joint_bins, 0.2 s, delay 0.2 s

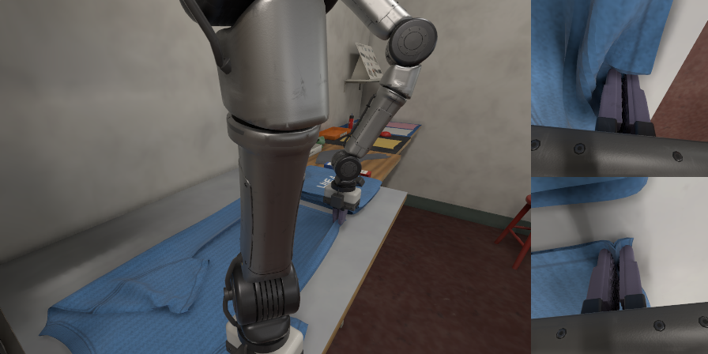R joints -52 9 -16 78 -18 -27 -57, -140 -212 815, 0 0 -100, -100 0 0, 6. L joints -56 16 -16 68 -18 -12 130, -223 295 814, -1 0 -100, -100 0 1, 3. Torso joints 683. Base. Camera -372 499 1232, 54 -75 -37, -81 -58 0

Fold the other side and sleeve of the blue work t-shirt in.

125 129 128 134 129 125 128 18 121 129 127 144 130 108 126 2 128 128 128 128
